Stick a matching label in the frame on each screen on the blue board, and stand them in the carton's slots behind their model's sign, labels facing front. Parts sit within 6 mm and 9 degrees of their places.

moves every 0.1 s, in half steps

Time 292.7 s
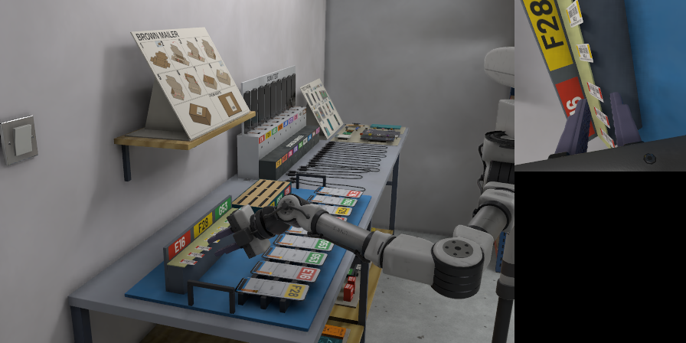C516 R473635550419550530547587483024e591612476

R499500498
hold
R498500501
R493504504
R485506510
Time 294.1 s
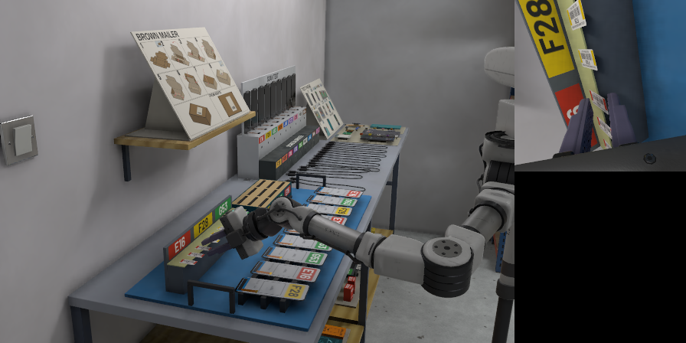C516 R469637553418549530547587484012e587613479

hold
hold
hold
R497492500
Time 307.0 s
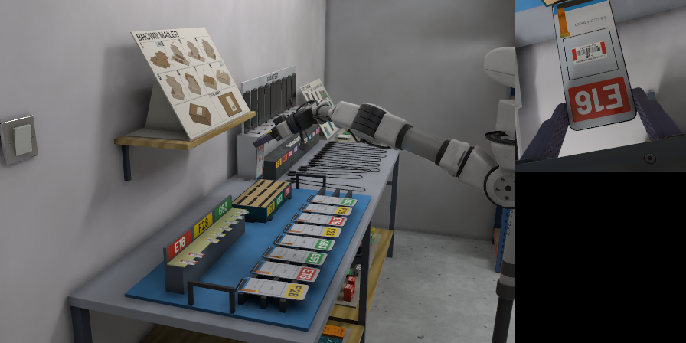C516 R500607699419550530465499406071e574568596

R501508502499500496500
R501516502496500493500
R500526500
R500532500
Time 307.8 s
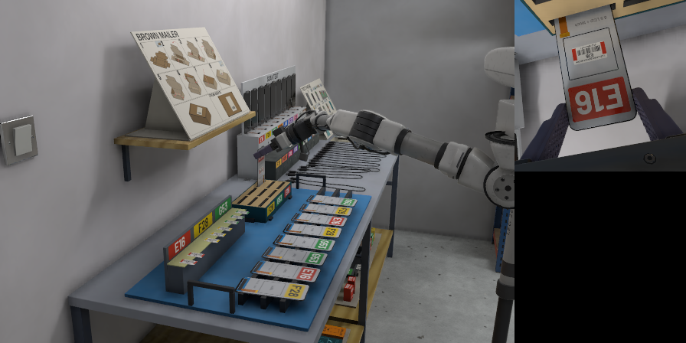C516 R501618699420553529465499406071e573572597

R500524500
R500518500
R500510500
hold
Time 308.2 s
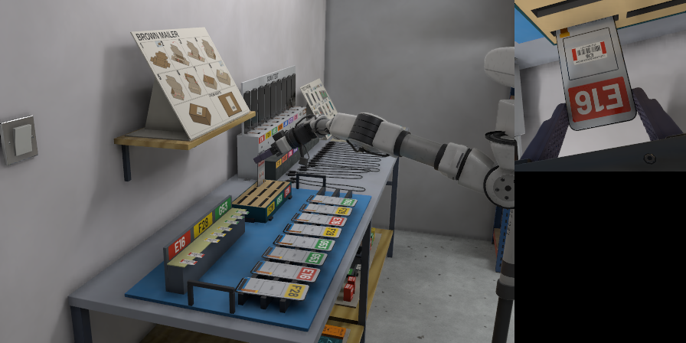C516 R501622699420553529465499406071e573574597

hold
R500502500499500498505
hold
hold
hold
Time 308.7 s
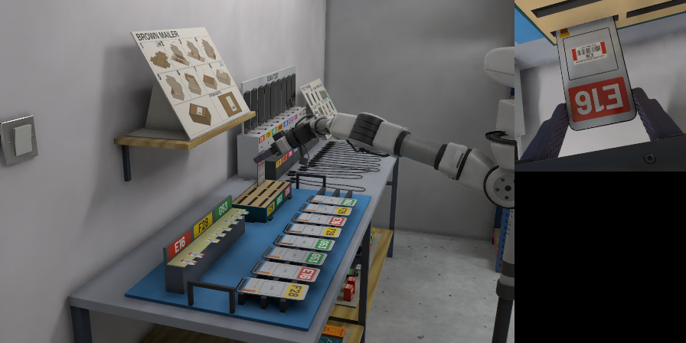C516 R501622699421553529465499406074e573574597

hold
R499498498
R502496499
R510492496
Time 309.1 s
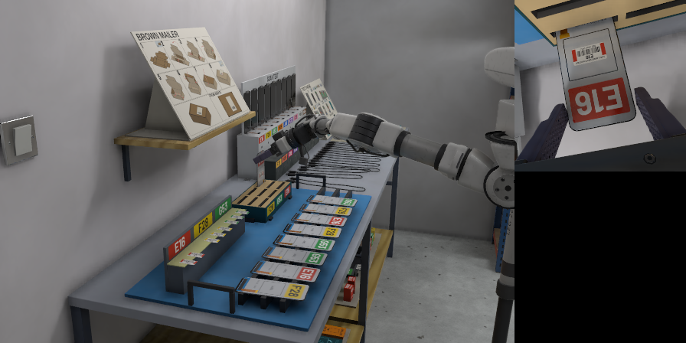C516 R501622699421554529465498406076e573574597

R523486490
R541474480503498500500
R553466470506496498500
R547476451513492494500
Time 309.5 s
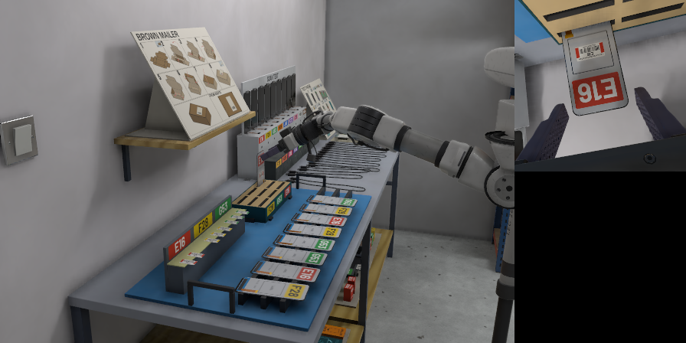C516 R508617696421553529466501406076e572567591

R533492434523486490460e470472428
R519510409535476488460e461488409
R513518393545470485460
R511524379552466481500
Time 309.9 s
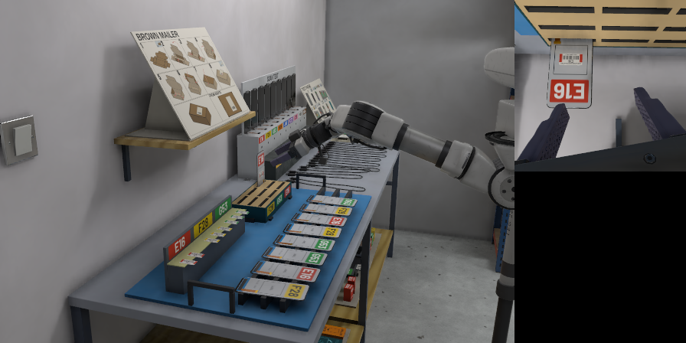C516 R514617679420553529481524405068e565563574

R509524373554466480460
R502528371555464481471
R494528371555464481500
R485528370555464481500
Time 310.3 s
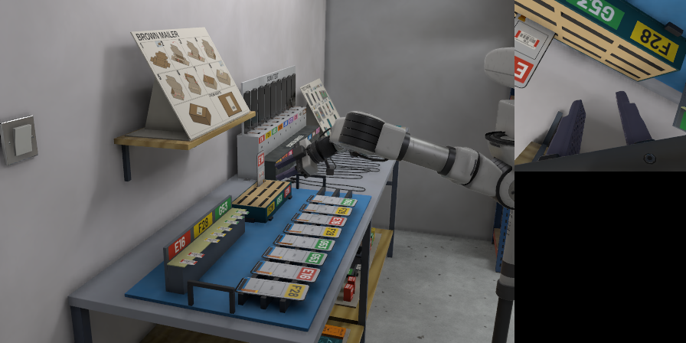C516 R515622653420552530509560420035e559566549

R477528369554464480500
R468528374552466481500
R459528379551468482500
R455528388549470484500
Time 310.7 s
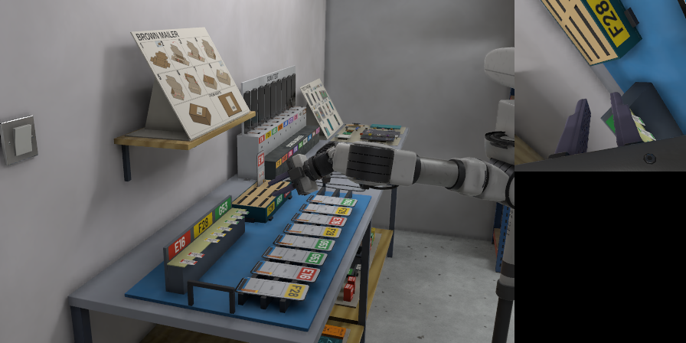C516 R509627628420551530534581452024e560577522

R453528397544472486500
R453530424532478488500
R451530453522484492500
R457526481513492497500
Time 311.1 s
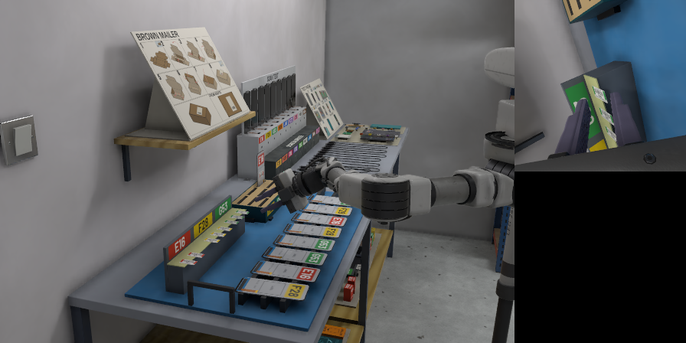C516 R500632612419551530547586480024e564589507

R468520496506496498500
R483510504
hold
hold
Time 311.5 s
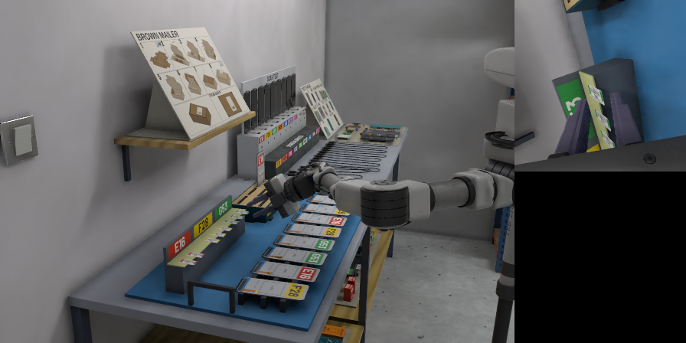C516 R496635612419551530548586483024e564591507

hold
R493504504
R484508506
R478510508
R480508507500500503476
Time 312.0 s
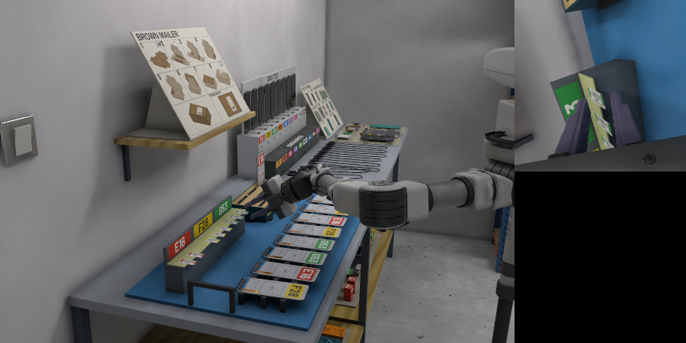C516 R494636613419551530548586483024e563592509

R485504505
R496502501500500500500
hold
R500498500
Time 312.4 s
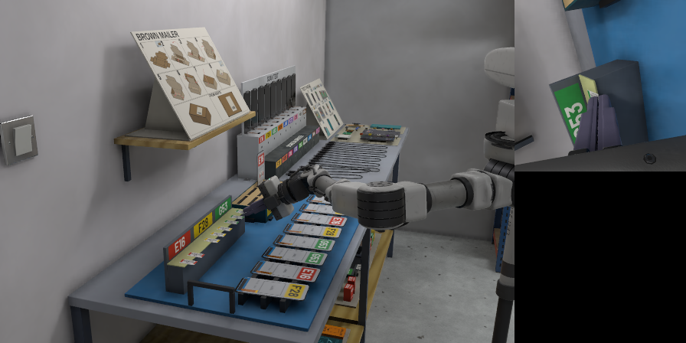C516 R491637613419550530547586483000e563593509

hold
hold
R498492501
R496480501
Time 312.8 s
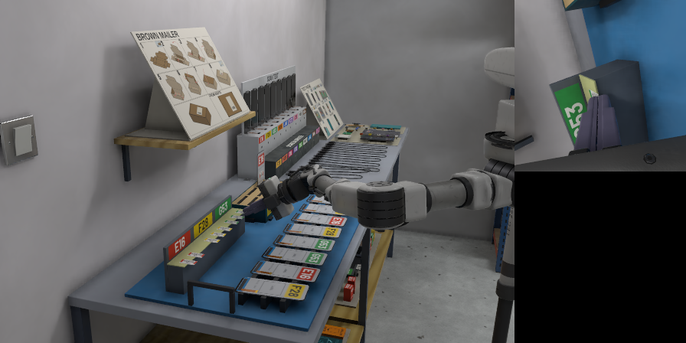C516 R491637613419550530548586483000e563593510

R498470501500500497500
R504466499498498491500
R523468493494494481500
R544472493492490472500
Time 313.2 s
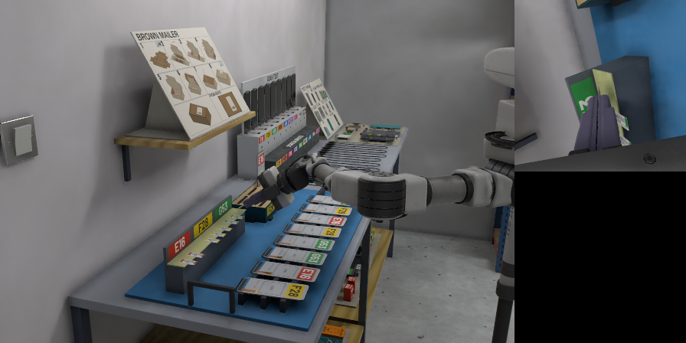C516 R492630613422556528553583482000e562587510

R566482512491480463500
R580492537493468456500
R590500565495458451500
R597506578496450450500
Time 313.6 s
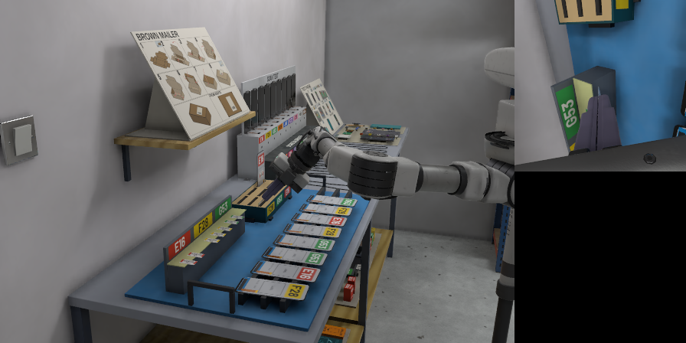C516 R505628617435575514574566490000e559579523

R600510585499444456500
R603510588501438462500
R601510589505434469500e502500636
R601510589507432478500e515480627
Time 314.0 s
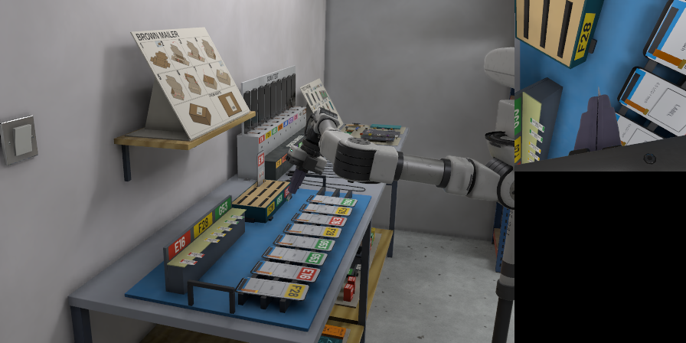C516 R527630636462592490587539529000e556579552

R603510588507428483500e527464620
R603508588509426486500e534464616
R596508583509426489500e537476603
R587510576508432491500
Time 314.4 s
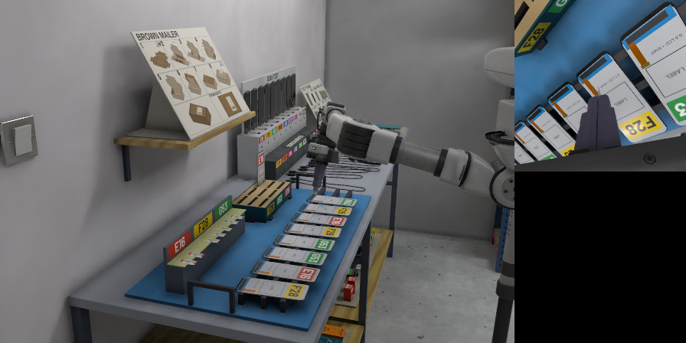C516 R546632652478595480569530566000e562573576

R569518562505442493500
R552526545505454496500
R529530525503468497500
R511526509503480497500
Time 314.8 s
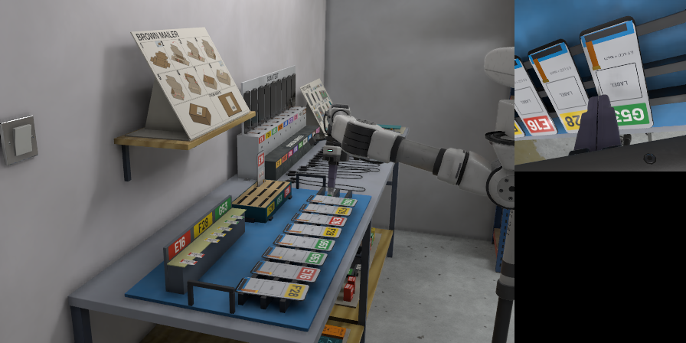C516 R559636663490597477540526588000e567576587

R501518502
R500508500
hold
hold
R498508501
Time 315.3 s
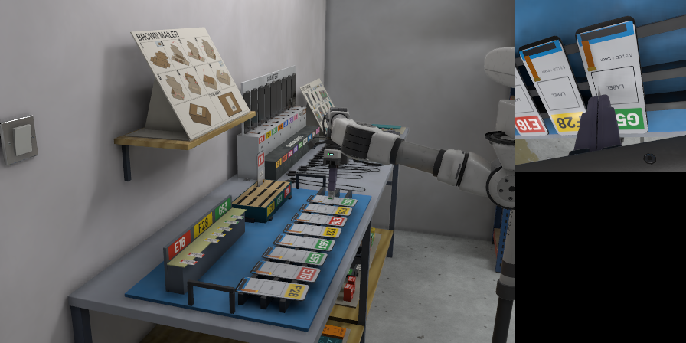C516 R560639664492597477535524590000e566578587

R500518503503500500500
R502520509510500496500
R505518515522500492500
R504522517536500487500
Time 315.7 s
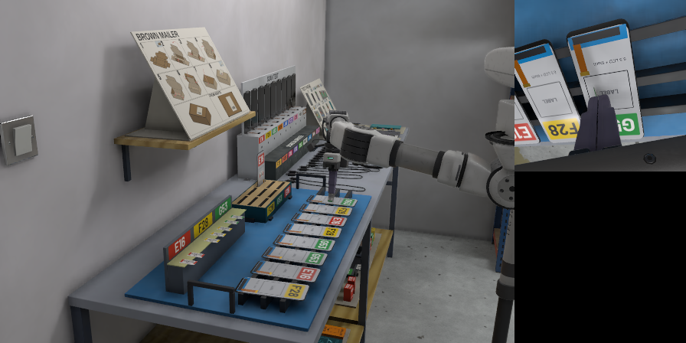C516 R560642666494599484535517592000e565580585

R506526516545500482500
R502522509545500482500
R503518503539500484500
R501514502525500492500
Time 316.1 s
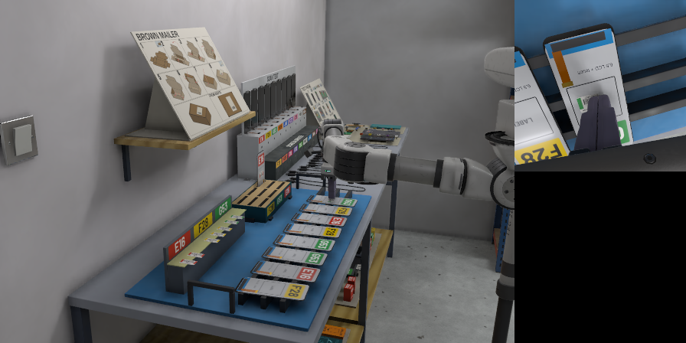C516 R561646668506599514535485592000e558588569

R503514503512500495516
hold
R503510503
hold
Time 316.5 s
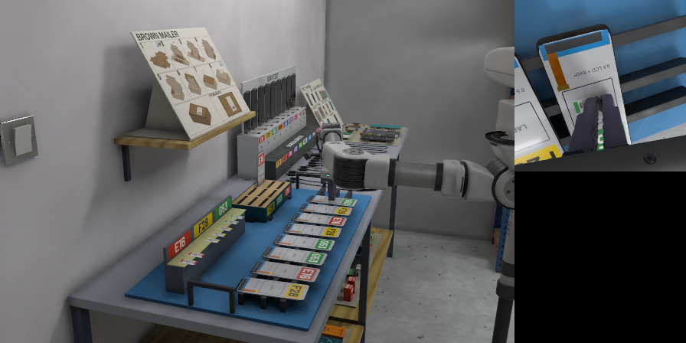C516 R561647669508598520535478591015e557590566

hold
hold
R500508500
R501506504
R504506507
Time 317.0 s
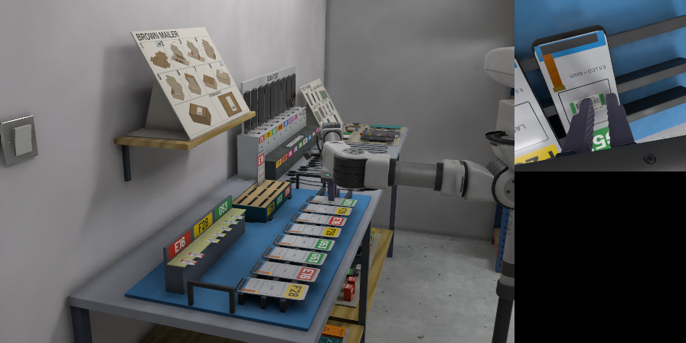C516 R561647669508598520535479591016e558590567

R502506509
R504504507
R503500503491500502500
R502494499484500506500
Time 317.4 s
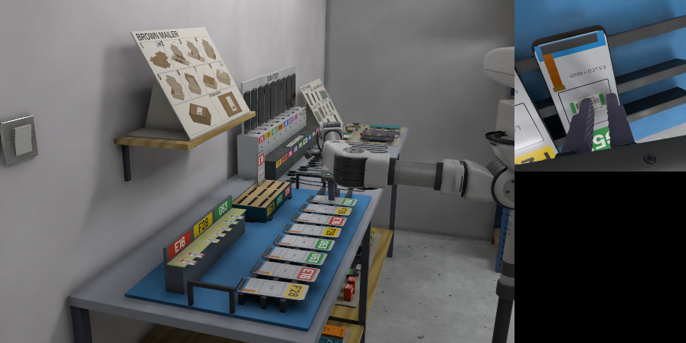C516 R562647670507598518535481592016e558589569

R496494490477500510500
R493498482472500511500
R493510482478500508500
R495516491488500505500
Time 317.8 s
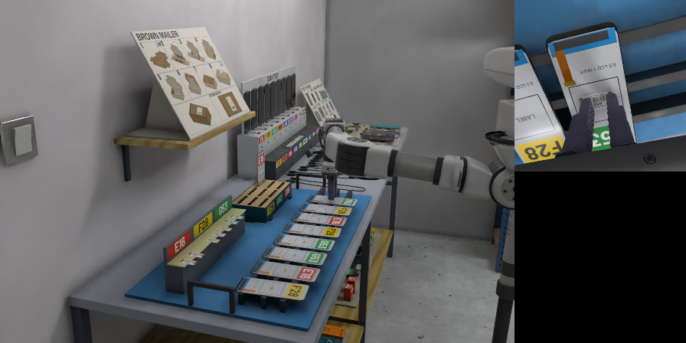C516 R561647667501600501536498593016e561585576

R500512500
R501504504
R502496506
R503486503
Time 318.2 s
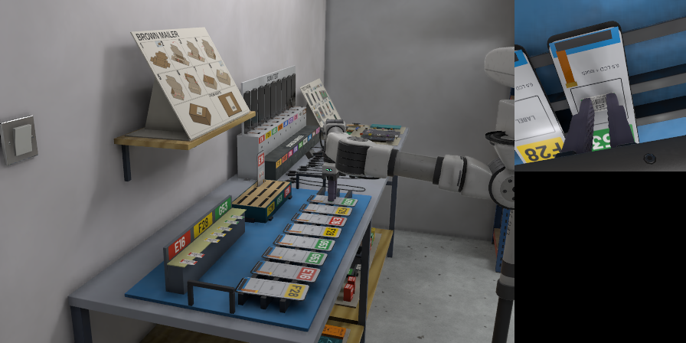C516 R561648667500600500536500593016e561585577

R507480499502500506500
R516482494505500512540
R529486488508500522540
R539490484511500531540
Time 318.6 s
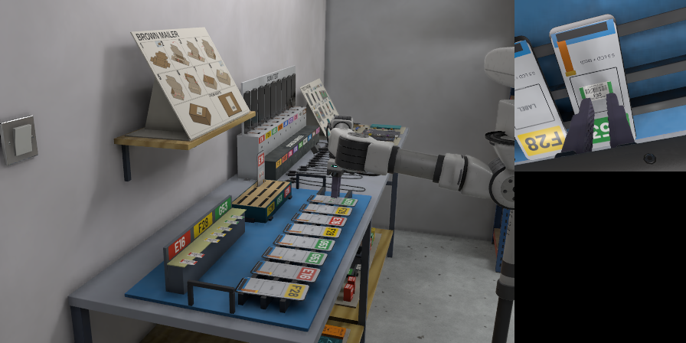C516 R564644666492600503536500593016e561581575

R545494482515502535540
R545498482514500538540e500472484
R542504482514500538540
R538508486513500536526
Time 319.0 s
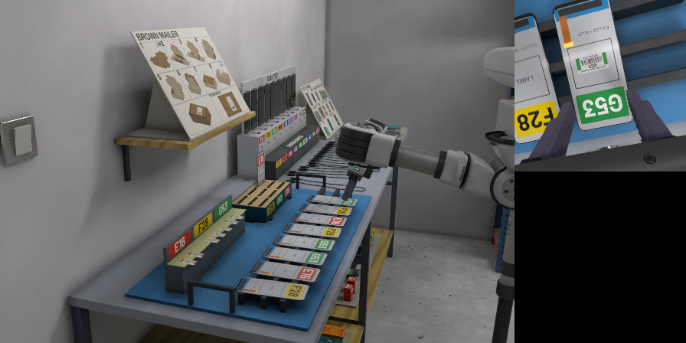C516 R573644663467593513536500593066e561575572

R526506491511500528500
R517504496507500518500
R507502496
hold
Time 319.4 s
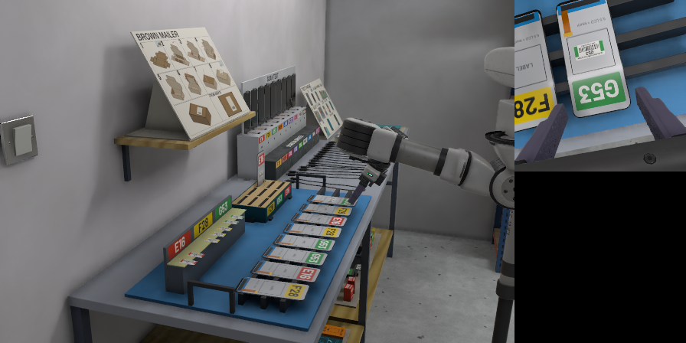C516 R577645661454587518536500593078e562572574

hold
hold
R497508503
R494514502
R490520504
